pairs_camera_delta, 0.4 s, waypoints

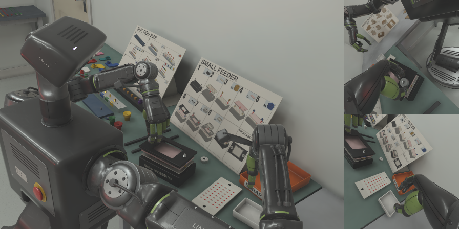R 215 169 927, -5 86 51, 28 -48 83, 40, tips 15 19 124, 23 74 125, 6 74 125, -10 40 66, -21 40 59. L -68 75 1166, -5 86 51, -40 -48 78, 26, tips 15 -27 124, 23 -69 125, 6 -68 125, -10 -40 66, -21 -39 59. Base. Camera 1563, 5 -86 -50

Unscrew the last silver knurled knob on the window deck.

R: position x=+0 y=+0 z=+0 grip=-1 thumb thumb_x=+0 thumb_y=+0 thumb_z=+0 index index_x=+0 index_y=+1 index_z=+0 middle middle_x=+0 middle_y=+0 middle_z=+0 ring ring_x=+0 ring_y=+0 ring_z=-1 little little_x=-1 little_y=+0 little_z=-1 | L: position x=+0 y=+0 z=+0 rotation rx=+0.3 ry=-6.1 rz=-3.3 grip=-19 thumb thumb_x=+0 thumb_y=-6 thumb_z=-1 index index_x=+0 index_y=+6 index_z=+0 middle middle_x=+0 middle_y=+6 middle_z=+0 ring ring_x=+0 ring_y=+0 ring_z=-1 little little_x=+0 little_y=+0 little_z=+0 | base forward=+0 left=+0 turn_left=+0.0
